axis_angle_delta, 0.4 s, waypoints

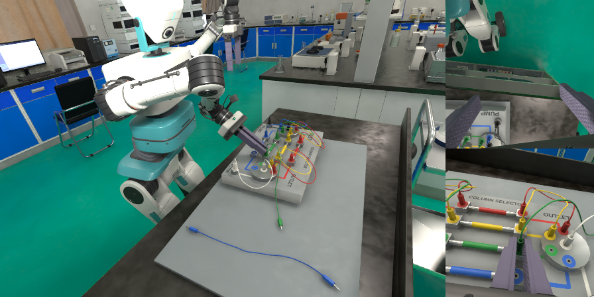R 458 -46 88, 81 -14 -57, -17 -99 0, 11. L 260 320 305, 0 0 -100, 0 100 0, 128. Base. Camera 583 -778 558, -31 79 -52, 95 31 -8

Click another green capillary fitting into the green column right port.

right position: 0.0 0.0 0.0; rotation: 0.27 0.96 -0.06 0.4; gripper: 2.1
left position: 0.0 0.0 0.1
